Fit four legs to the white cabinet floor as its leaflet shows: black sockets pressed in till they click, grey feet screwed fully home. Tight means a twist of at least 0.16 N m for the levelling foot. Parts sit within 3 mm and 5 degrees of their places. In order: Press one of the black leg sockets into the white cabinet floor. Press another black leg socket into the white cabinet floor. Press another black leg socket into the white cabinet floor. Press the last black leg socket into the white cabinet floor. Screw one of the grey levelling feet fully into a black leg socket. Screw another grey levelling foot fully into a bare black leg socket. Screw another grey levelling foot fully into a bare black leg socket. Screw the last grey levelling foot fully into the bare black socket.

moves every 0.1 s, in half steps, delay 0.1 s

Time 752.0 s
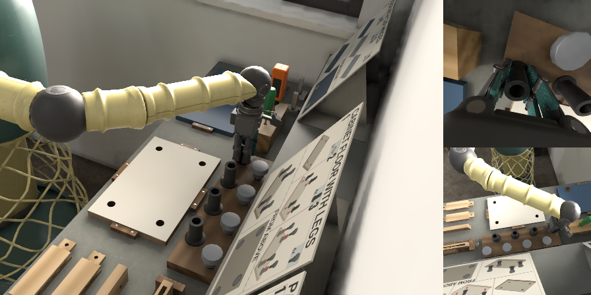C539 R535709501500600500462500408030e430642442

hold
hold
hold
hold
R500484500
R497466500
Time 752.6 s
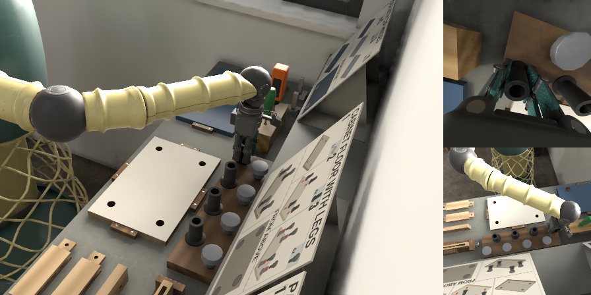C539 R535708501500600500462500408030e430641442

R479460495
R459466490
R440480481
R428494478
R432506480
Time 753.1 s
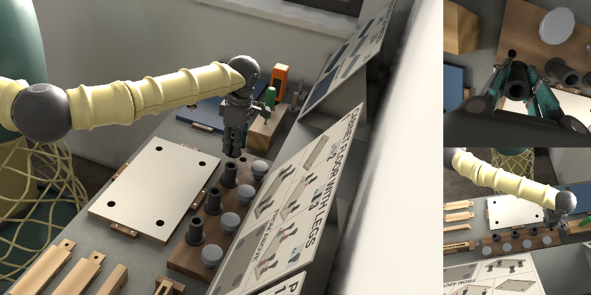C539 R523702497501600500462500408030e423636430

R447512484
R466514490
R481514494
R492508499
R497502500
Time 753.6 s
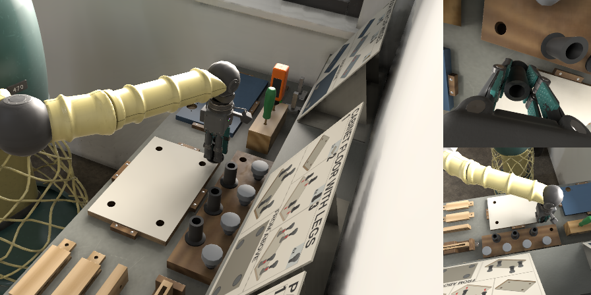C539 R514705495500600500462500408030e418636423

hold
hold
R488502501
R478504501
R470504502e486506480
R465506503
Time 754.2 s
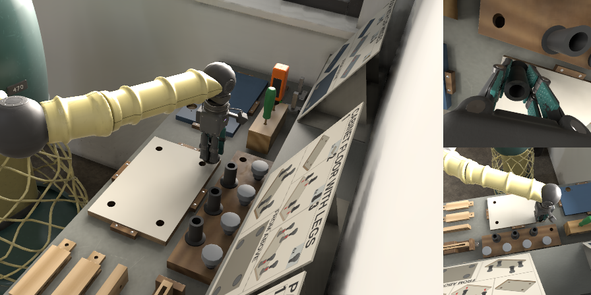C539 R510706495501600500461500408030e416636421

R474508504
R484506502
R491508501
R497510502
R501514502
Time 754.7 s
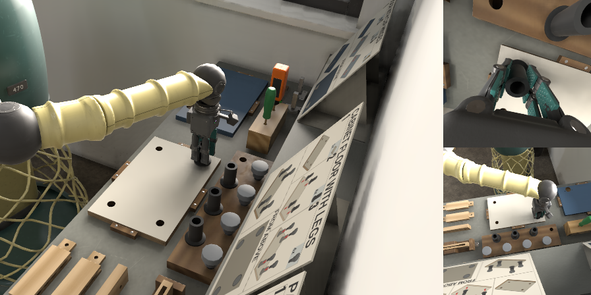C539 R505708496500600500462500408030e414637418

R500514500
R500510500
hold
hold
R500510500
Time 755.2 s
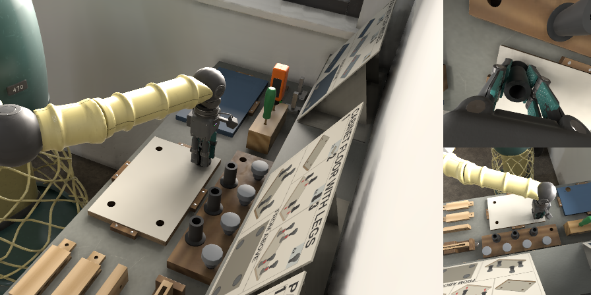C539 R506710495500600500462500408030e415638418

R500518500
R500522500
R500524500
R500524500
hold
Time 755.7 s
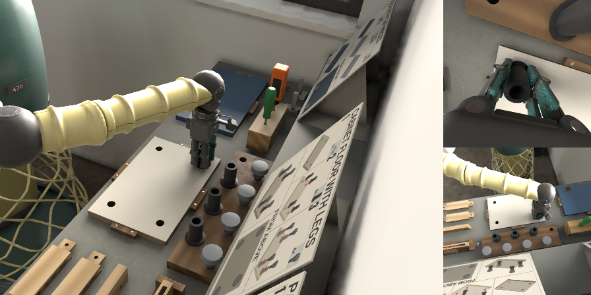C539 R505712496500600500462500408030e415640418

R502506499
R502498499
R500496500
hold
hold
R500496500500500500524
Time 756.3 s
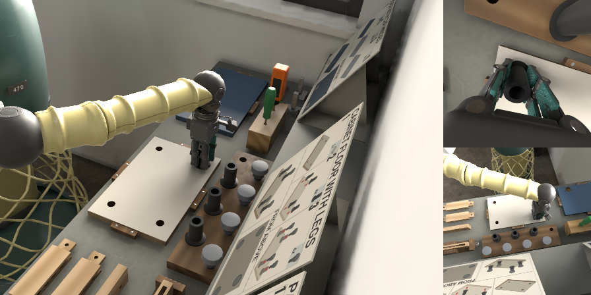C539 R505712496500600500461500408030e415640418

hold
hold
hold
R500494500
R500482500
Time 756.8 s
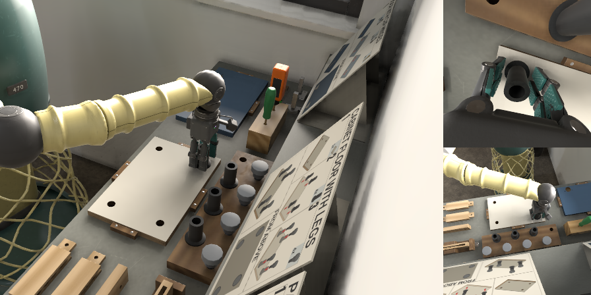C539 R505712495500600500461500408054e415639418

R500466500
R498454501
R498446501
R501442502
R510446490
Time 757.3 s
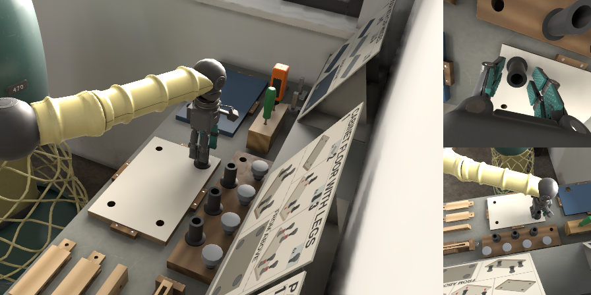C539 R505700495500600500461500408054e414632419

R526456474
R543468454
R559480438
R562492436
R555502443
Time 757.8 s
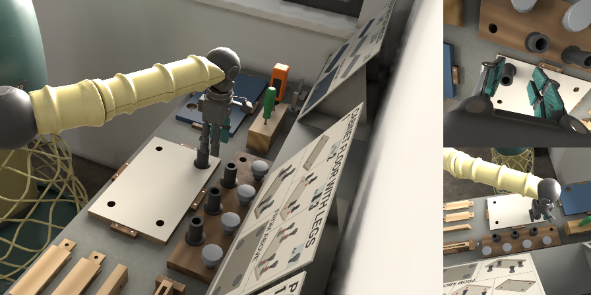C539 R516691484500600500461500408054e415630421

R542510455e511518509
R525514473
R511512487
R505506497
hold
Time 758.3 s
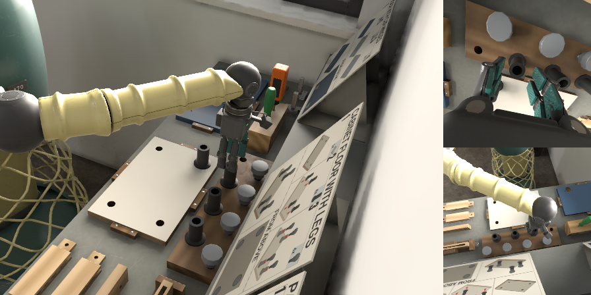C539 R524694475500600500462500408054e417633422

hold
hold
R500510500
R500526500
R500544500
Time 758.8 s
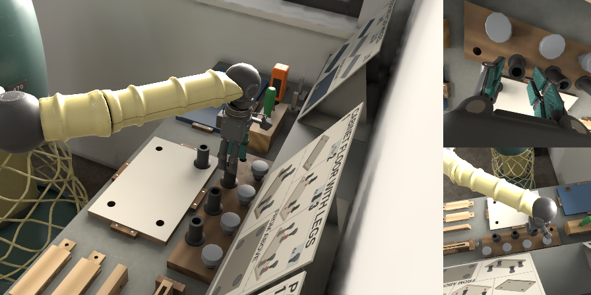C539 R524696476500600500461500408054e417634422

R500554500
R498550501
R498542501
R500528500
R500516500500500500460
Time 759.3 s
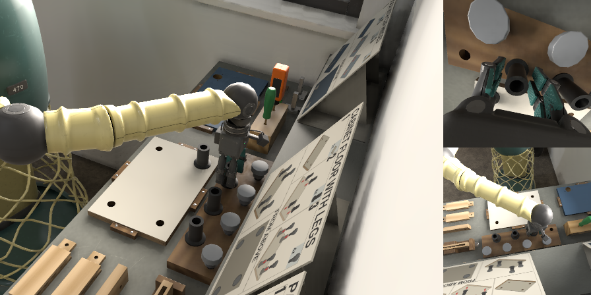C539 R524709476500600500461500408054e417641421

R500508500500500500460
R500504500500500500460
R500500500500500500462
hold
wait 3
R500484500
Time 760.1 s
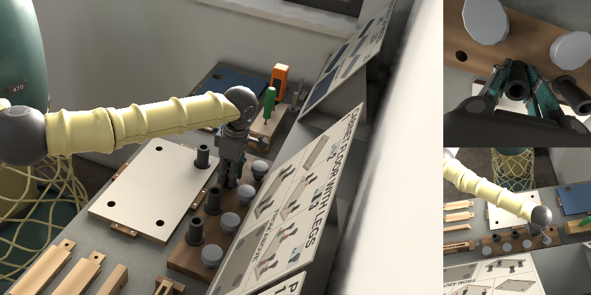C539 R524710475500600500461500408030e417641421

R494466499
R474464491
R449472480
R426482472
R412490467
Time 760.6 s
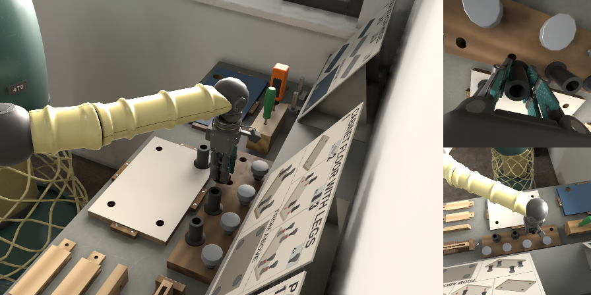C539 R514702472501600500461500408030e409636413

R408494465
R406494464e428496434
R406498464e425500436
R406500464e426500442
R406502464
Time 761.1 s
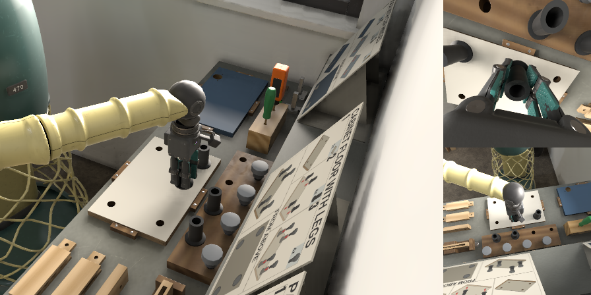C539 R489702462501600500461500408030e389634395

R407504466
R404506465
R407508466
R419510469
R437510477e443510472
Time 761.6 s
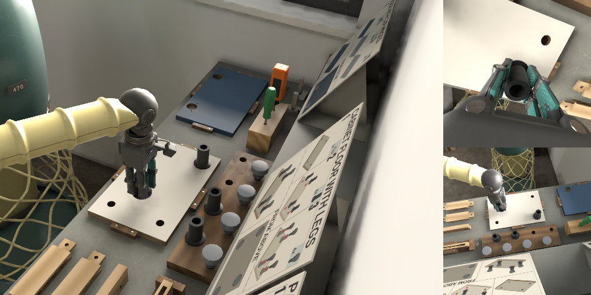C539 R464703453501600500461500408030e367634382

R457510484
R473510490
R487506495
hold
hold
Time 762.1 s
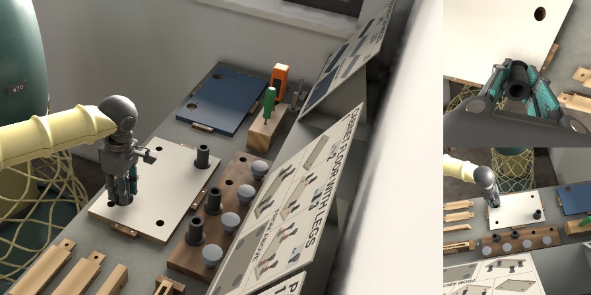C539 R457705451500600500461500408030e361635379

hold
R490500503
R480502502
R471504504
R466506504
R472506503
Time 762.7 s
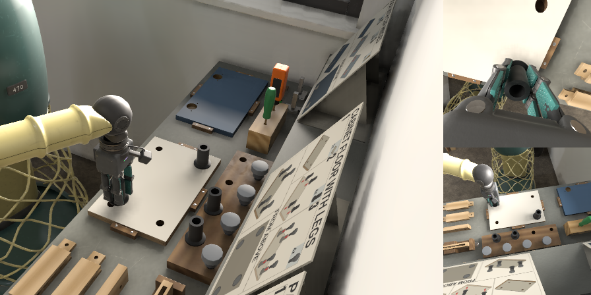C539 R452706451500600500461500408030e357635378

R482506503
R492508503
R498510501
R500512500
R500514500
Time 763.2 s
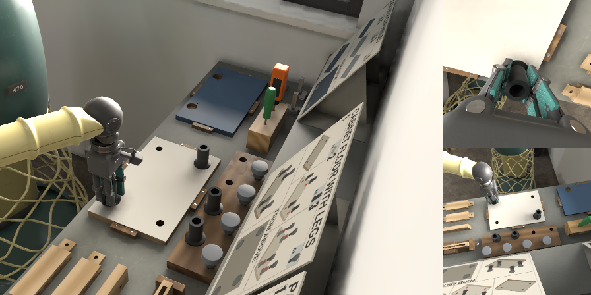C539 R449708452500600500461500408030e356636377

hold
hold
hold
R500514500
R500522500e502516499
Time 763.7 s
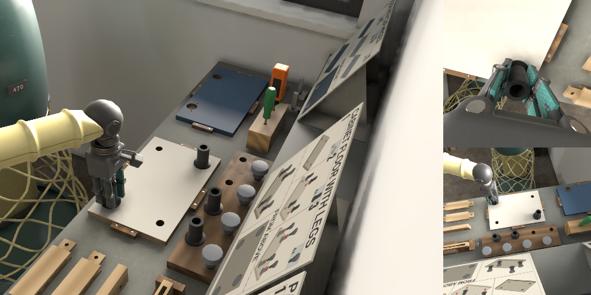C539 R449710452500600500461500408030e356637377

R501526502e504520499
R500528500500500500500
R500524500
hold
R500510500
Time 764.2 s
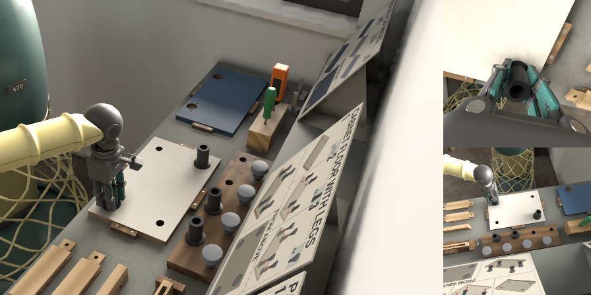C539 R449712452500600500461500408030e356639377

R500500500
R500496500
hold
hold
R500500500
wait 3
R500500500500500500524
hold
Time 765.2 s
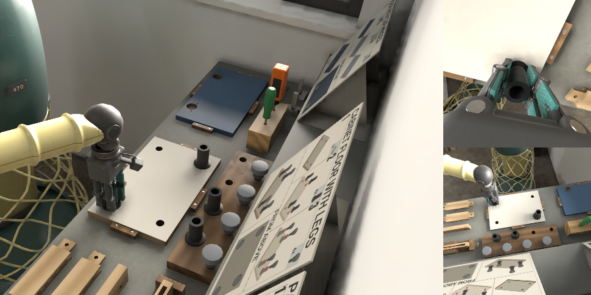C539 R449712452500600500462500408031e356639377

hold
hold
R500494503
R500482503
R498470501
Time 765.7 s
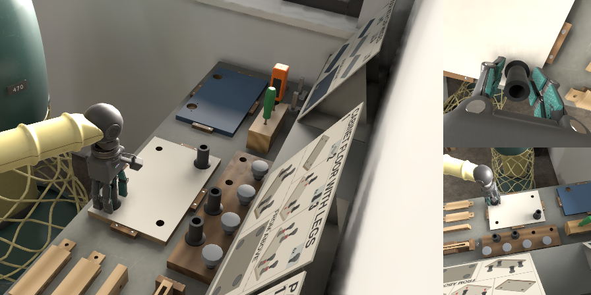C539 R449711452500600500461500408054e356638377

R500456500
R500448500
R501444502
R510446497e501478504
R531458485e512488506
